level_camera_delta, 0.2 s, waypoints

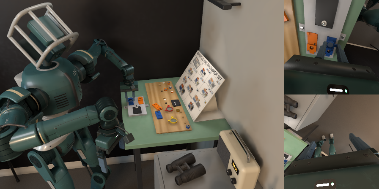R -127 644 609, 0 100 0, -43 0 -90, 110. L -112 859 1301, 0 100 0, -99 1 -11, 32. Base. Camera 904, -2 54 84, 100 4 0

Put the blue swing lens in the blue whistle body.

R500500500 L499503499500500500497 B500500500
